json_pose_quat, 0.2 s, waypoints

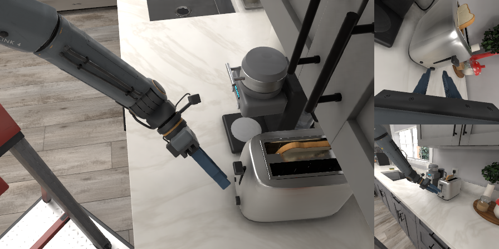R 552 398 96, 83 -1 -55, 46 -54 70, 38. Camera 707 33 862, -34 48 -81, 81 58 0
{"arm": {"position": [0.552, 0.398, 0.096], "rotation": [0.230, 0.775, 0.420, 0.413], "gripper": 0.038}}

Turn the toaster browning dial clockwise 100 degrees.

{"arm": {"position": [0.562, 0.399, 0.069], "rotation": [0.280, 0.756, 0.426, 0.409]}}
